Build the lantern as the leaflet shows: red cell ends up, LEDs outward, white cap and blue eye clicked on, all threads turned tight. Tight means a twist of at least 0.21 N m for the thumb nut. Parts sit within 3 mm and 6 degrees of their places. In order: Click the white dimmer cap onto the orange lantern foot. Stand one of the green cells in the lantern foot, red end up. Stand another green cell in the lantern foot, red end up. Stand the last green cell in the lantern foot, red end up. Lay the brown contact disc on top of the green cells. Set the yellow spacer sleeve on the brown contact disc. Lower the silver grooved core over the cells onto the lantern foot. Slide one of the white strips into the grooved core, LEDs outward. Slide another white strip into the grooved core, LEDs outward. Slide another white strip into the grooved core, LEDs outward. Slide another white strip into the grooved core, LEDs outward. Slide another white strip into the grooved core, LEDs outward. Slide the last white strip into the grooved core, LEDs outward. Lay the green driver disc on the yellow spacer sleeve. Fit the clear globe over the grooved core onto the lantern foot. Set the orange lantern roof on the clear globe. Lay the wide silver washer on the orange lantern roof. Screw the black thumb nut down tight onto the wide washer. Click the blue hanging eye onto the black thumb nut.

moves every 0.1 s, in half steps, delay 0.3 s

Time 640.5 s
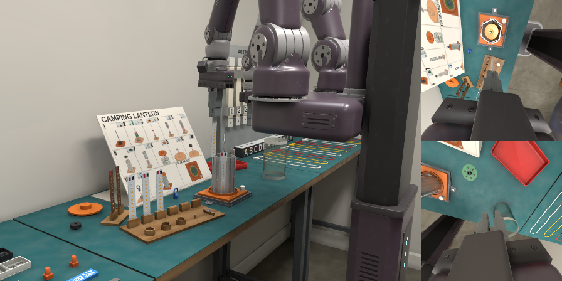C511 R541550613500600500509500600014e563433585 L512531539499600500580501440000e527420498

L522528517502496498500
L508522503
hold
hold
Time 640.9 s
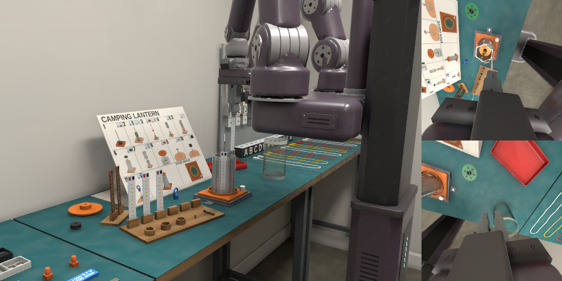C511 R541550614500600500509500600014e563433585 L523533549499600500582501443000e532423505

hold
hold
L502504498
L502508498500498498500
L502510498500496498500
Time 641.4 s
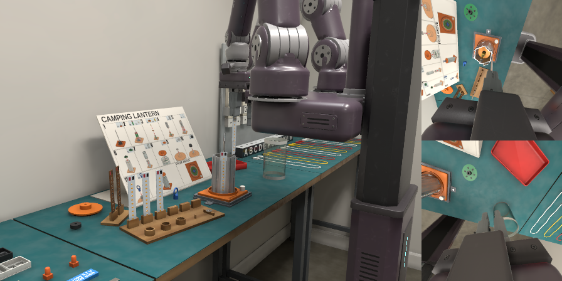C511 R541550614500600500509500600014e563433585 L523534549500600500582500443000e531423506

L500510496500498500500
L500508498
L498506500
L496506502
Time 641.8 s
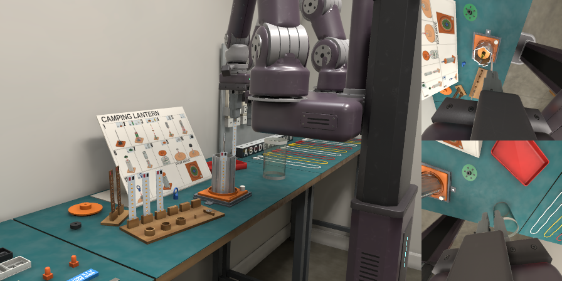C511 R541550614500600500509500600014e563433585 L523536550501600500583499445000e531424507

L498508500
L500508498
L500510496
L500508496
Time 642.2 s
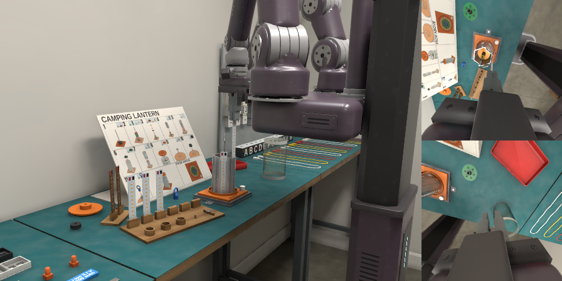C511 R541550614500600500509500600014e563433585 L522538550500600500583500444000e530426509

hold
L502500498
hold
hold
